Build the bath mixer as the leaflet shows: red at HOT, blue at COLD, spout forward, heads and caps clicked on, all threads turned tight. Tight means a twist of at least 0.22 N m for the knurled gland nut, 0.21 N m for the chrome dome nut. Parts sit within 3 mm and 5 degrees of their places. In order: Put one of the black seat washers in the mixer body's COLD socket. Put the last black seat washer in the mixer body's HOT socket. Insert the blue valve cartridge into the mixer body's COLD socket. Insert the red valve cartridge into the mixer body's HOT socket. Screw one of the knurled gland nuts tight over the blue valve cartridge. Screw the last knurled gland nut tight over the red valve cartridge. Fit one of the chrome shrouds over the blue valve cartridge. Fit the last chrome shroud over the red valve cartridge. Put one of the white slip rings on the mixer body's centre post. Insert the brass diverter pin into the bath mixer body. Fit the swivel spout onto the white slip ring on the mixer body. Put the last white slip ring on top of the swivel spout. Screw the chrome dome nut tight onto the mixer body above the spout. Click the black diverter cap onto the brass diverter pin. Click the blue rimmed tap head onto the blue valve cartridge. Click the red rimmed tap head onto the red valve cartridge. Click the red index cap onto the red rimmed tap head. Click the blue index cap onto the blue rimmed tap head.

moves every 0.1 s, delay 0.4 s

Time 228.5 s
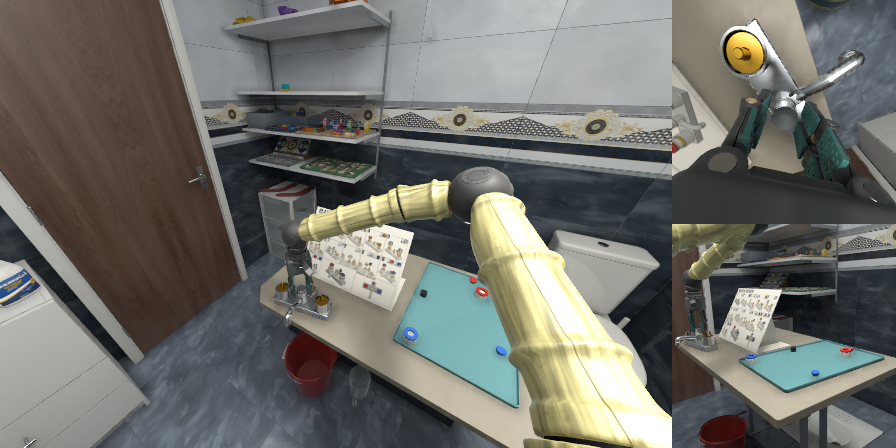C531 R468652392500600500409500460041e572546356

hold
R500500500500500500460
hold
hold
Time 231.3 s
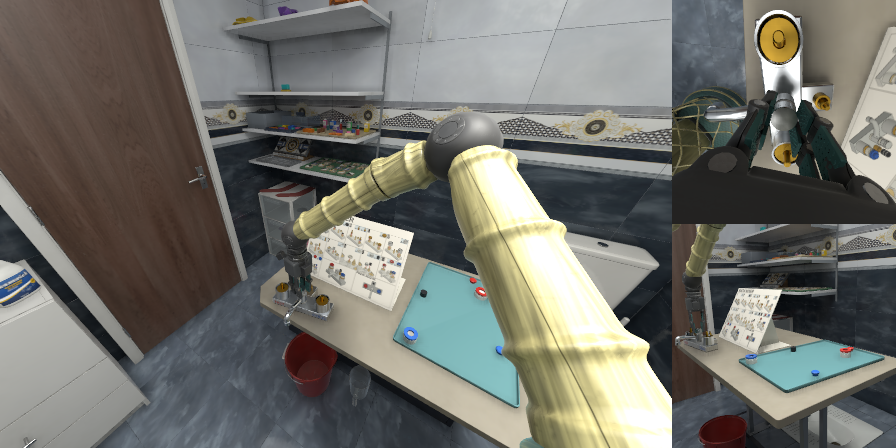C531 R469652392500600500573500568029e552521347

R500500501500518500500
R500500501500517500500
R500500501500514500500
R500500501500510500500e497498499
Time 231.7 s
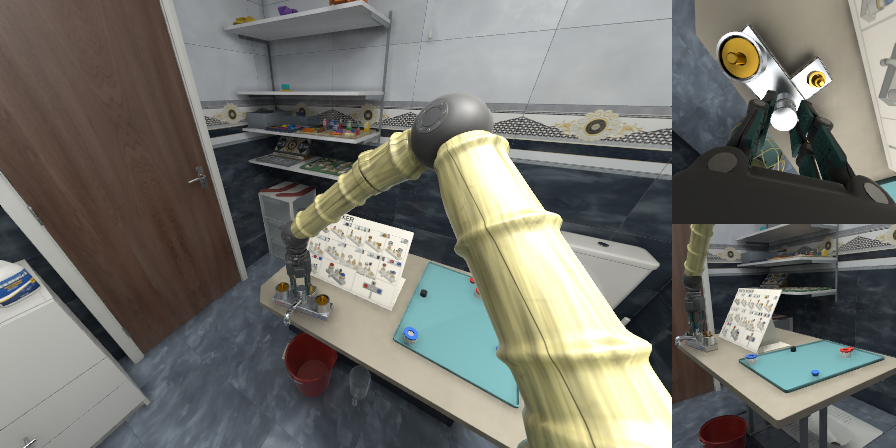C531 R469652392500600500598500520029e544515343

R500500500500499500500
hold
hold
hold
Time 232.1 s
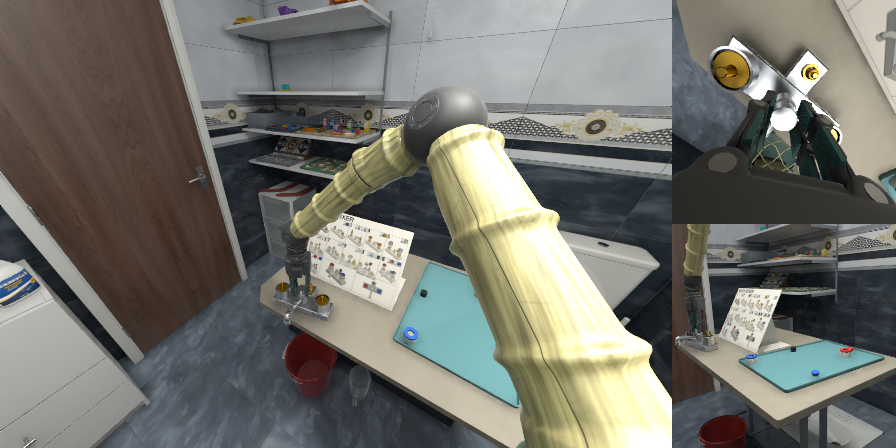C531 R469652392500600500600500500029e540512341

hold
R500500500500498500512
hold
hold
hold
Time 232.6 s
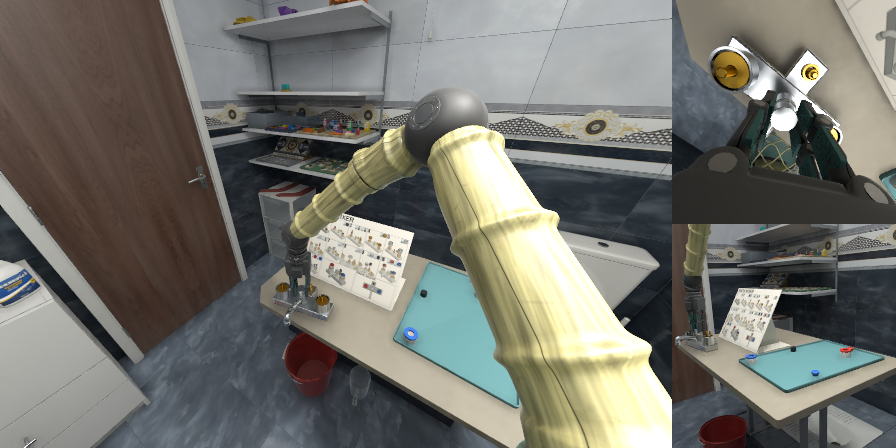C531 R469652392500600499600500501029e540513342

R500498500
R503487499
R509475498
R528472496
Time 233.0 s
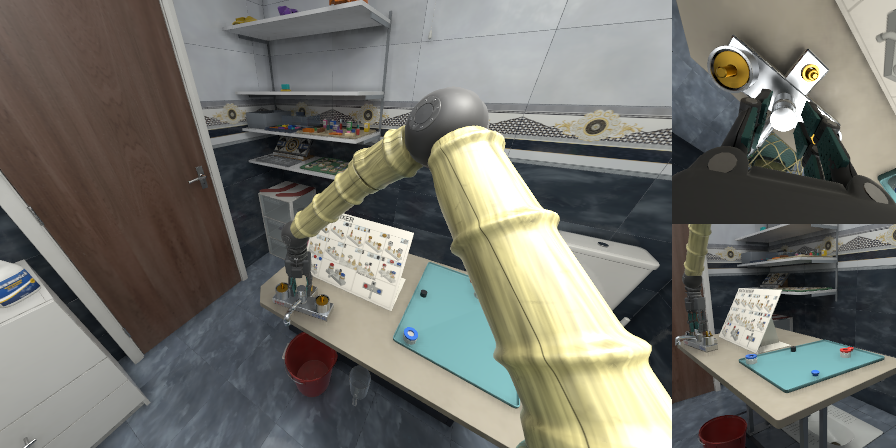C531 R469652392500600499600500502041e541513342

R547478493500501500500
R559487493500503500500e545480485
R562494492500504500500e546485487
R564500492500506500500e543487487
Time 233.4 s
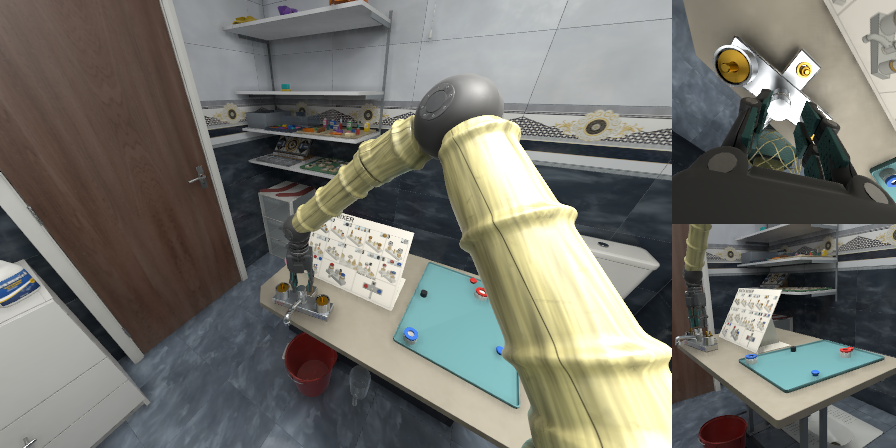C531 R472645392500600500600500503041e543509340

R563502492499507499500e540488486
R562503491499507499500e539492486
R563503492500507499500e539492485
R564503492500507500500e539492483
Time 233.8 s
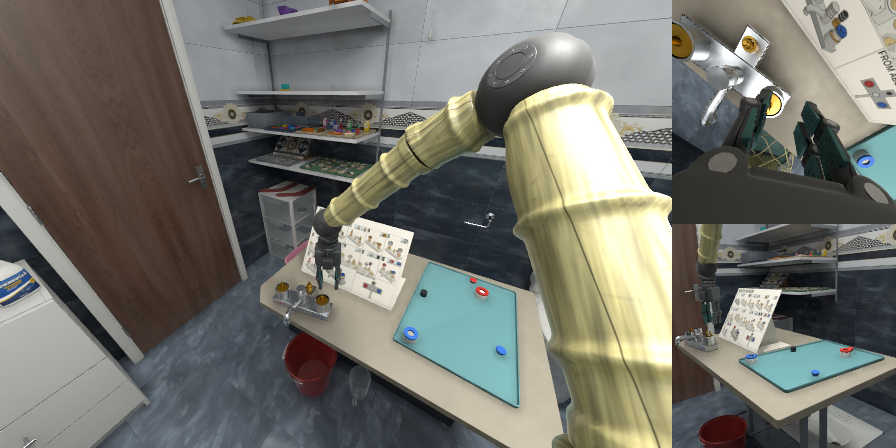C531 R501641388500600500600500497041e566498332

R563503491500508500500e538494483
R562502492500508499500e537496482
R562503492500508499500e537497482
R562503494500507499500e536499482
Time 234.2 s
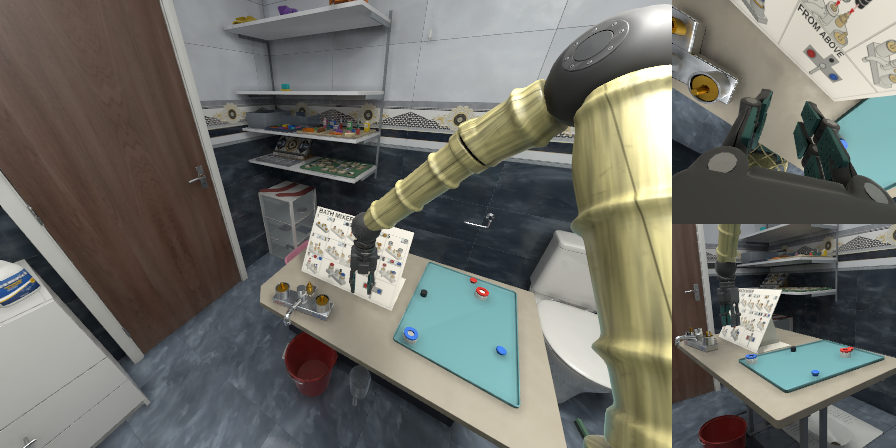C531 R525642385500600500599500487041e579496327

R564503497500507499500e537502482
R562503505500507499500e536507485
R559503515500506499500e533512490
R546504532500504499500e524520503
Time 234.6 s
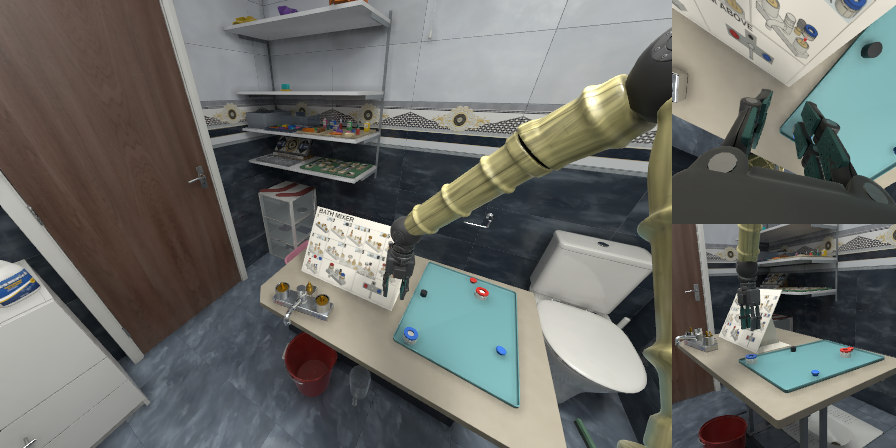C531 R552643381499600500597501475041e596494319

R532507546
R518514548500501499500
R509522539
R503521522
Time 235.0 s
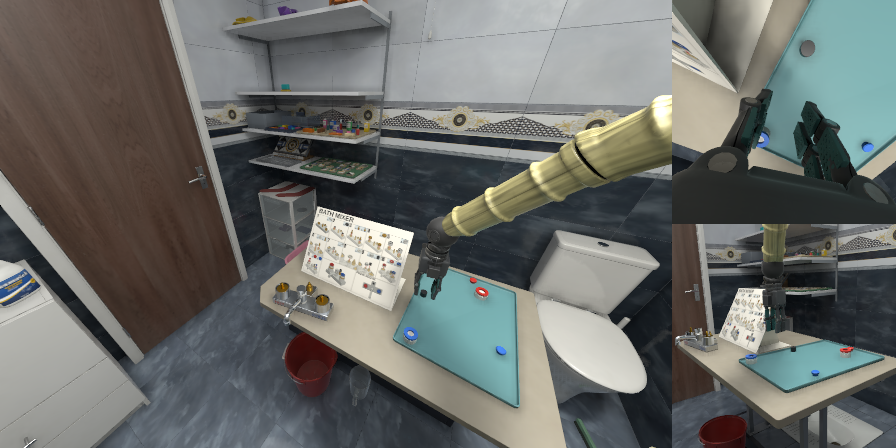C531 R578645385499600500594501467041e613497313

R500515509
R499509503501500500500
R498506500
hold
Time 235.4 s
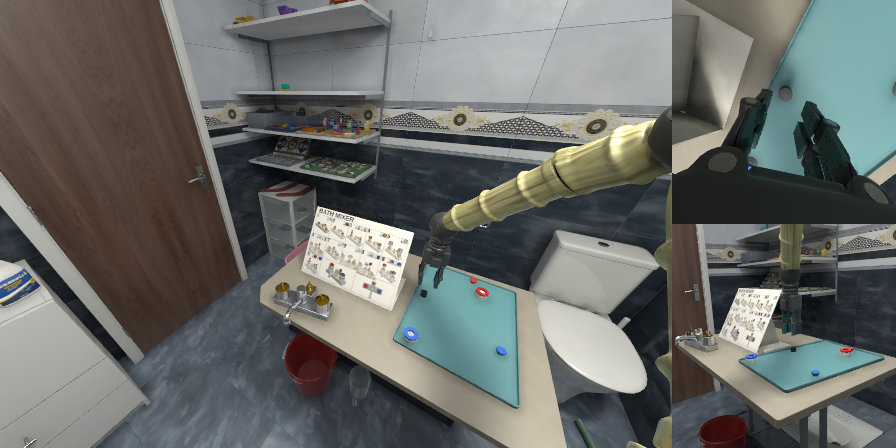C531 R586652403500600499594500465041e616509321

R499500500
hold
hold
hold
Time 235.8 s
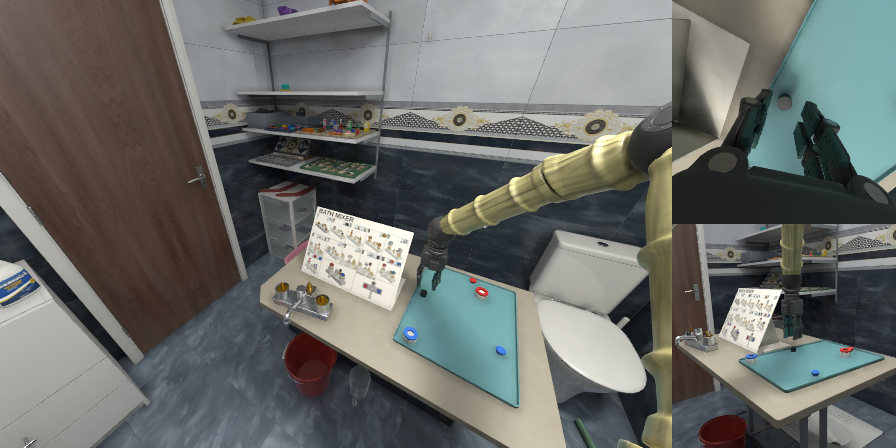C531 R586656404500600500594500465041e615512324

hold
hold
R499499500
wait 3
R500510499e502507504
R500520498e501512508
R501524498e498513510
R500522499500501500500e497512509
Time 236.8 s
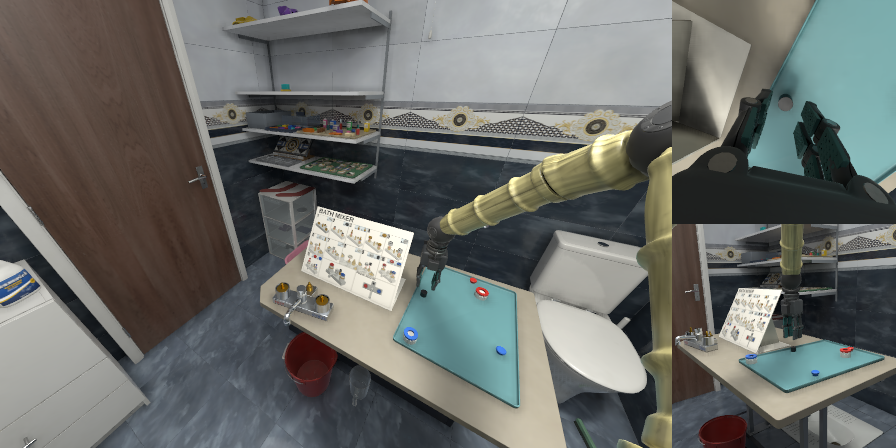C531 R586656404500600500594500465041e615512325

R499515499
R499509499
R500504500
hold
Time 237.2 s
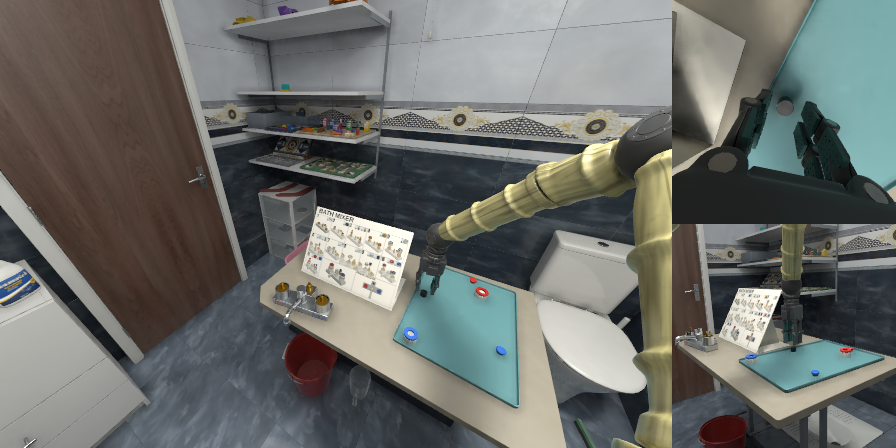C531 R586663403500600500594500465041e615516327

hold
hold
R500499500500500500472
hold
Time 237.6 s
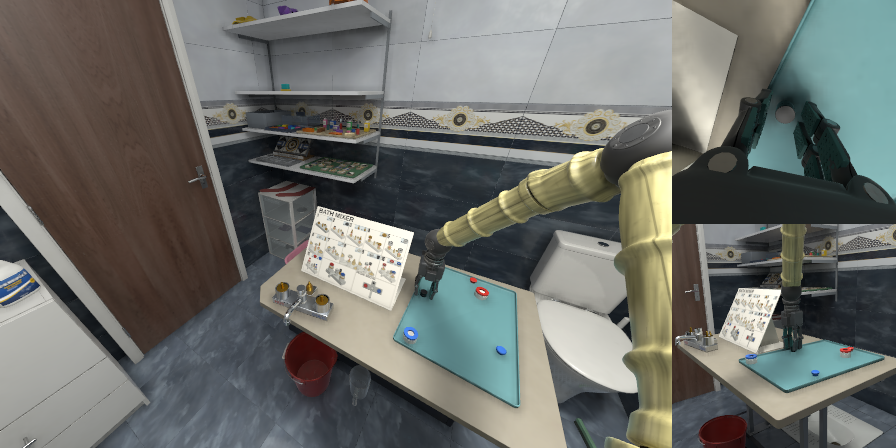C531 R586667403500600500593500464041e614519330

hold
hold
hold
hold
R500492500
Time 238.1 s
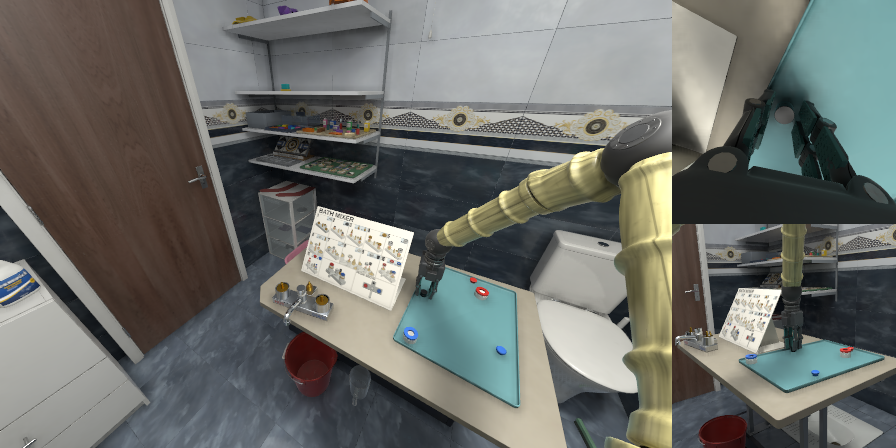C531 R586667403500600500593500464025e614519329

R500478500
R498461498e505479483
R497447495e506472476
R491446486e503467472
R482454472e498464470
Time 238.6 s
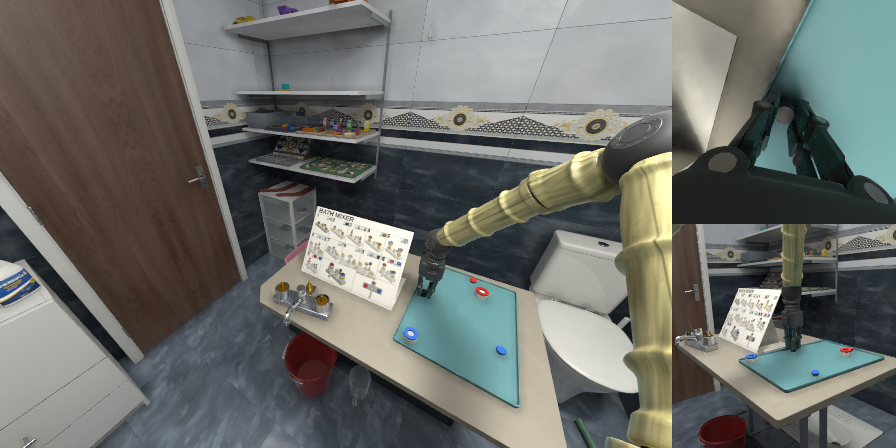C531 R586666403500600500593500464022e614518329

R472468460e490465474
R463480456e483469480
R454490463e475476492
R445495477e466483504
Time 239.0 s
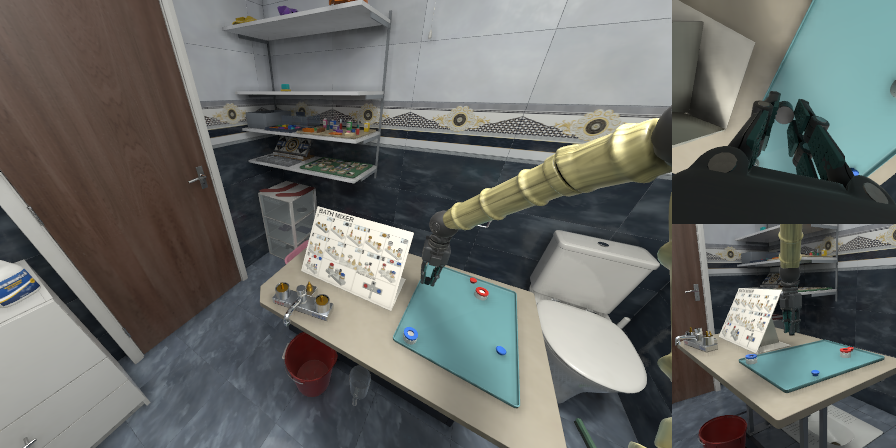C531 R583644399500600501593501464022e616502316

R439497492e461491514
R436499504e458498520
R436500511e458503523
R438501516e459506524
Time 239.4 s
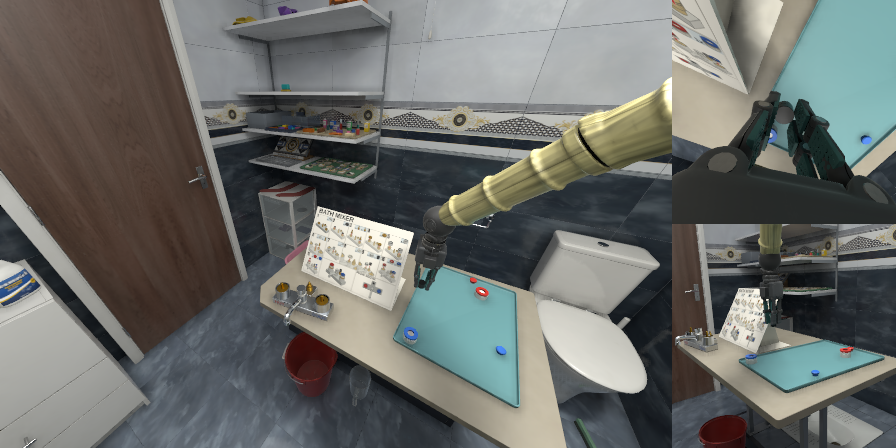C531 R569636384500600501593500464022e609492310

R439500519e459508523
R439500520e459511522
R438501519e458512521
R439501519e459513519
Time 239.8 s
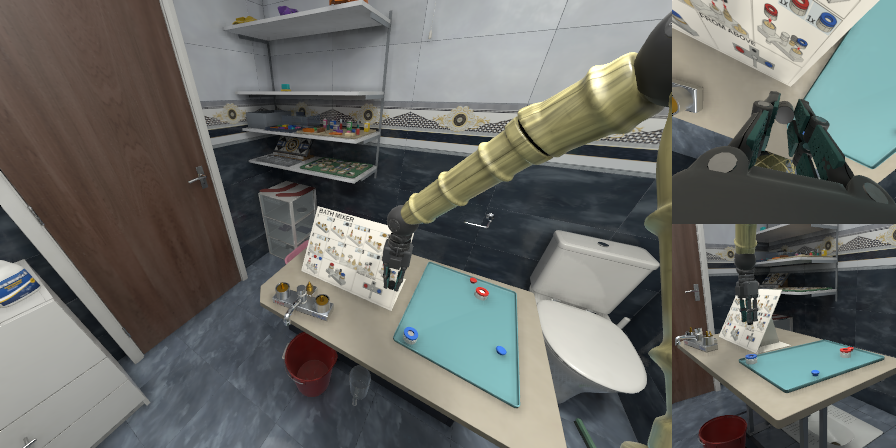C531 R543635384501600500593499464022e590490318

R439501519e459515518
R439501519
R440504519
R441508519
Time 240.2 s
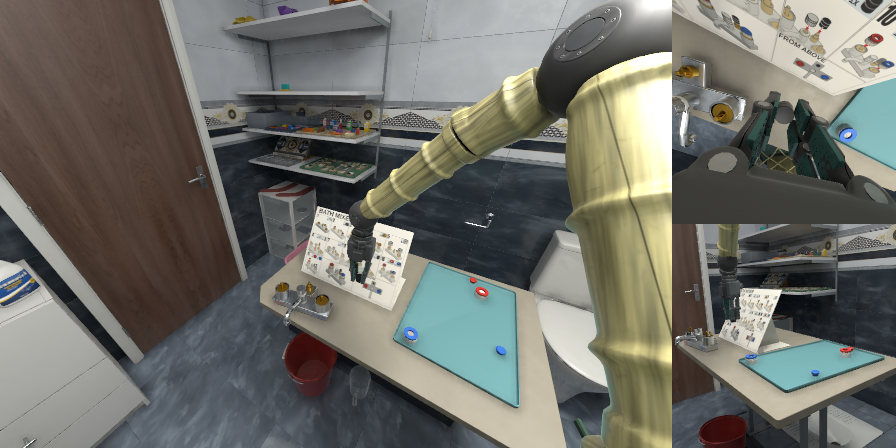C531 R517636392501600500593499464022e572494327

R450516516e464526517
R464526512
R481528507500499501500
R494521502
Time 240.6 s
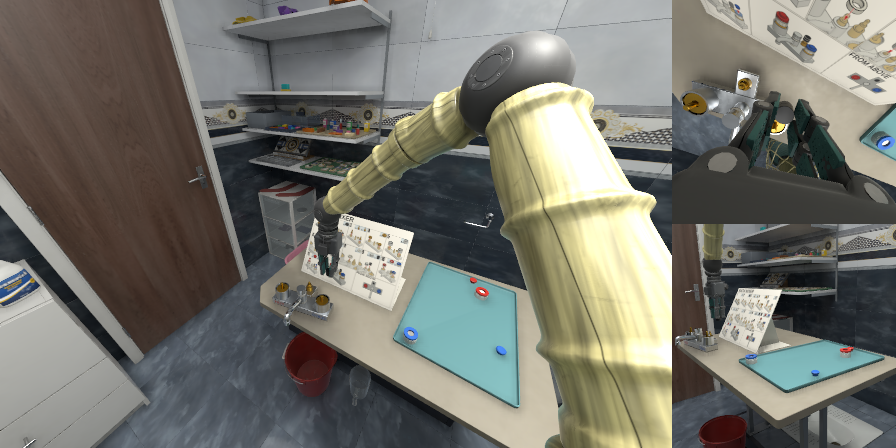C531 R490636401501600500593499464022e553501334

R500513500
R501506500
R500503500
R500502500
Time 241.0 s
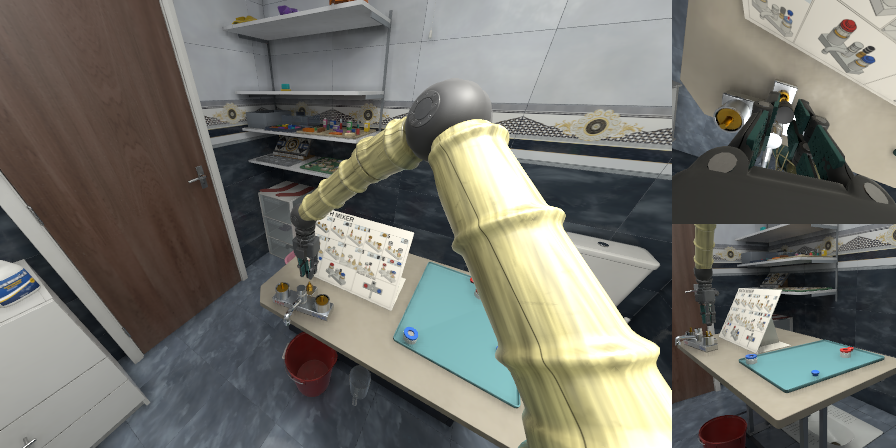C531 R474645406501600499594499465022e540511341

hold
hold
hold
hold
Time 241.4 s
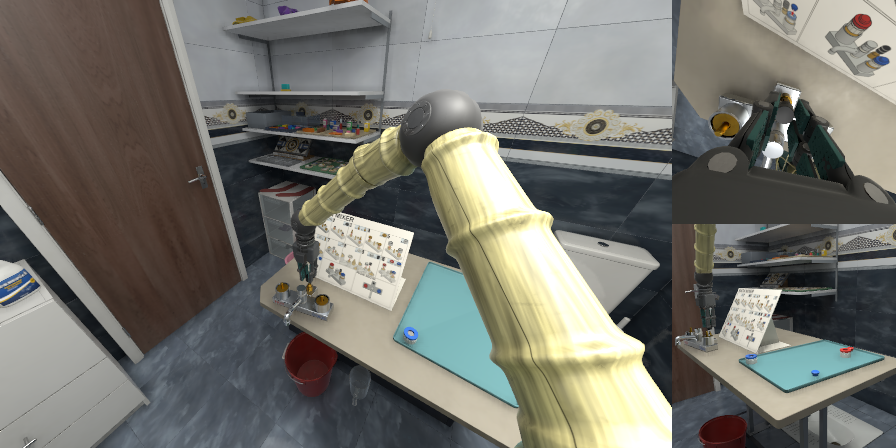C531 R474650406500600500594500465022e539514342

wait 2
R500500499
R501501498
R501502498
R501503499
R500505499
R500505500
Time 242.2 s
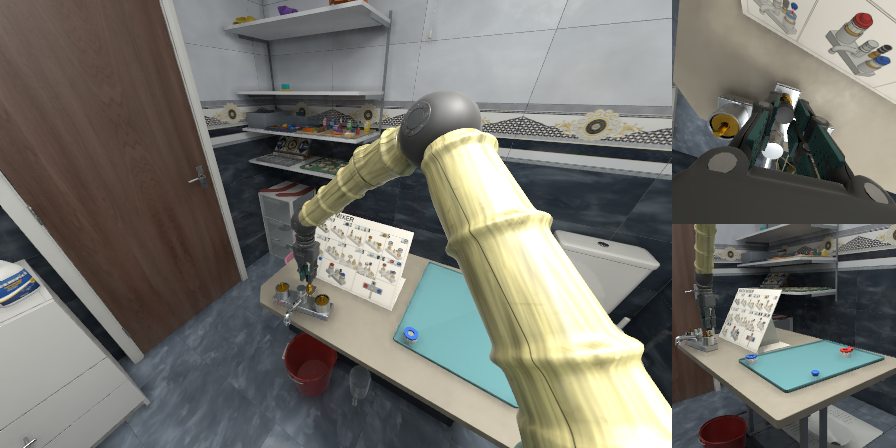C531 R474650406500600500594500465022e539514342

R500505500
R500505500
R500505499
R500505500
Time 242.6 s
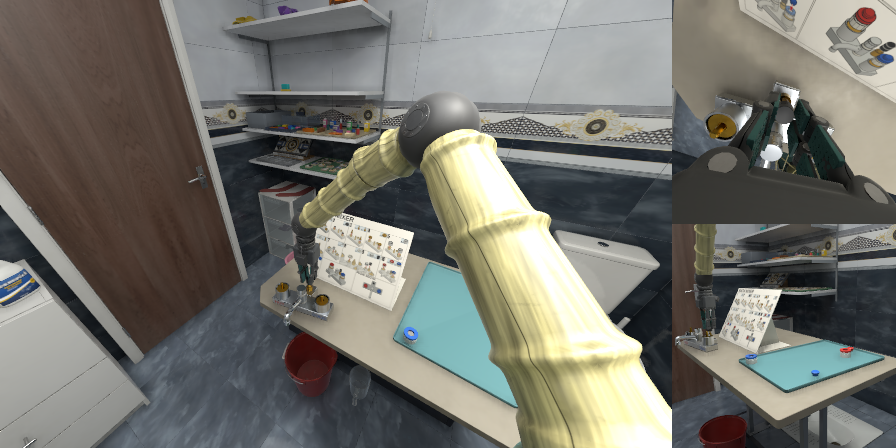C531 R474651405500600500594500465022e538514342

R500505500
R500507500
R500509500
R500511500
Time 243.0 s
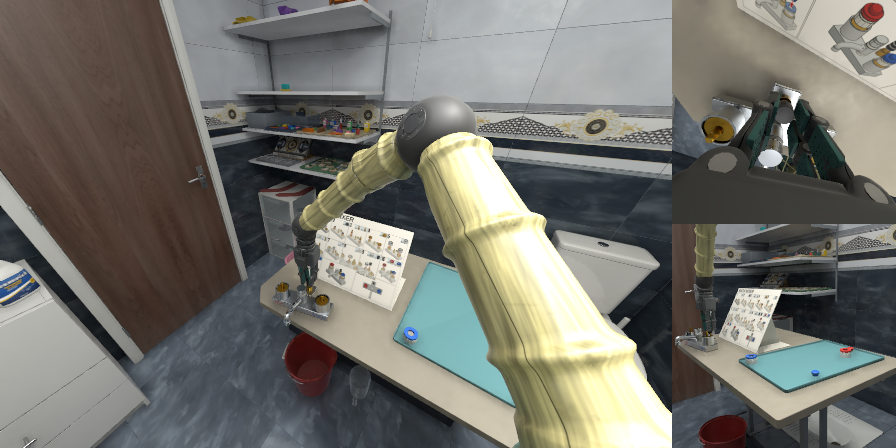C531 R474654406500600500594500465022e538515343

R500512499
R500514499
R500517500
R500501501
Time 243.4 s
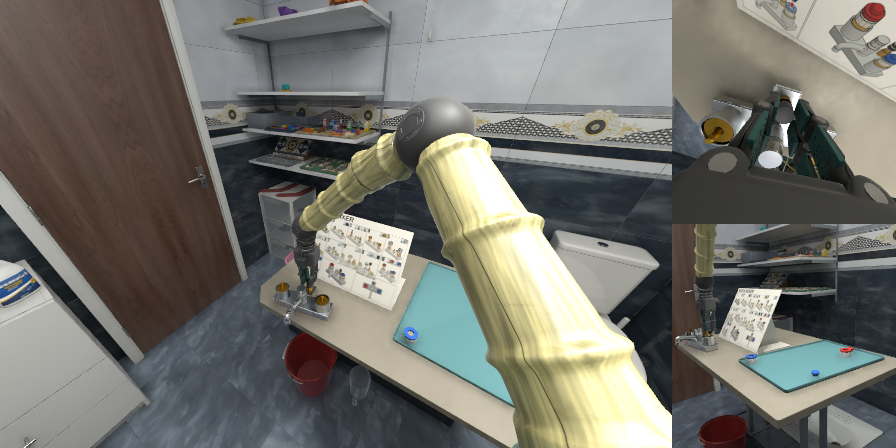C531 R474654406500600500594500465022e537516343

R500500500
R500500500500500500500
hold
hold
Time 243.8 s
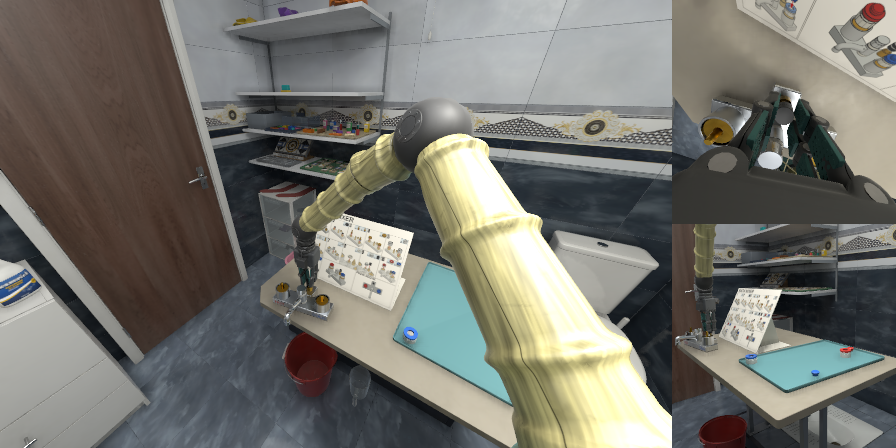C531 R474654406500600500594500465022e537516344

R499500500
R500500500500500500539
R500500499
hold
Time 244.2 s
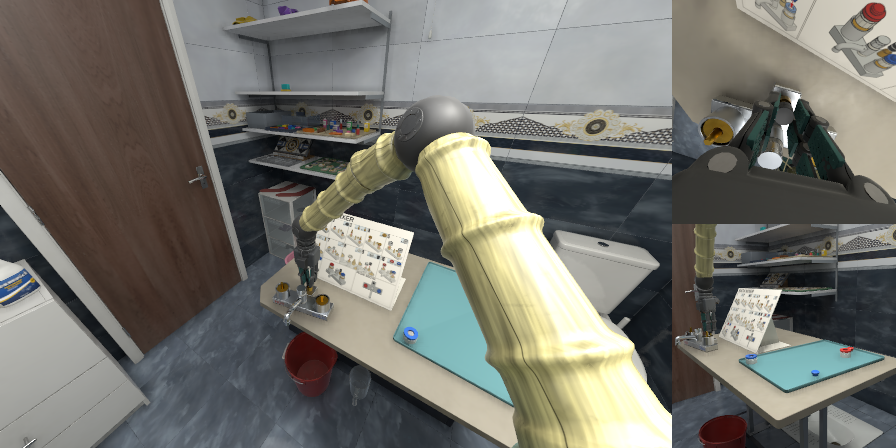C531 R474654406500600500594500465021e537515343

hold
hold
R500490499
R501477498
